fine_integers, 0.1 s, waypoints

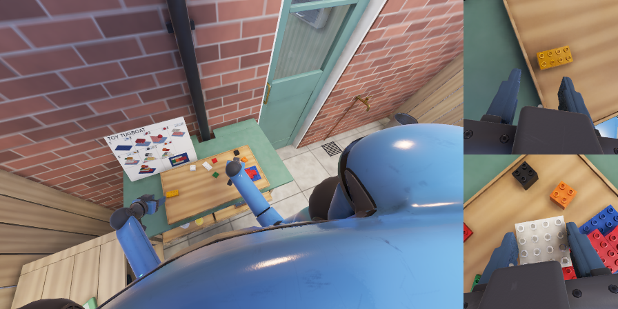R 504 -217 95, 51 -30 -81, -50 -86 0, 63. L 449 235 124, 50 -29 -82, -50 -87 0, 50. Base. Camera 96 -25 897, 50 -20 -84, -37 -93 0
50445,-21731,9485,27450,-7423,8927,6281,44944,23490,12407,27595,-7417,8695,4957,0,0,0

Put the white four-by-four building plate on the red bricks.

45336,-22535,9077,29595,-1464,9565,5293,44930,23490,12416,27581,-7484,8620,4957,-14,-24,-3
